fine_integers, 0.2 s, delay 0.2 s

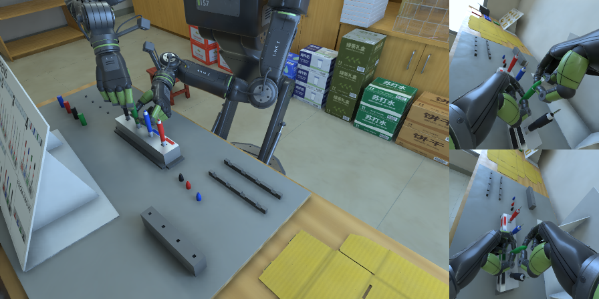R 509 -4 942, -5 0 -100, 63 78 -3, 0, tips 16 34 106, 19 55 108, 6 44 67, -10 41 59, -21 41 54. L 510 -3 897, 88 -27 -39, -29 -96 0, 1, tips 18 -35 106, 19 -56 108, 6 -46 62, -10 -43 56, -22 -42 50. Base. Camera 917 564 1361, -62 -42 -66, -54 84 -3
50862,-367,94238,-10297,-29191,229,35,1648,3401,10630,1888,5497,10814,631,4375,6692,-958,4063,5884,-2077,4050,5359,50973,-302,89731,24633,-3731,16319,62,1833,-3529,10604,1854,-5620,10782,617,-4562,6211,-1045,-4316,5559,-2238,-4187,5040,0,0,0

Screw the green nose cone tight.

50804,-440,94133,-20554,-23285,423,0,1820,4083,10236,2073,4499,10244,633,4428,6342,-1009,4190,5673,-2112,4126,5092,51035,-428,89720,24637,-3732,16296,6,2032,-4565,10087,2137,-4455,10029,618,-4518,6254,-1064,-4335,5553,-2204,-4187,5027,2,-19,-4
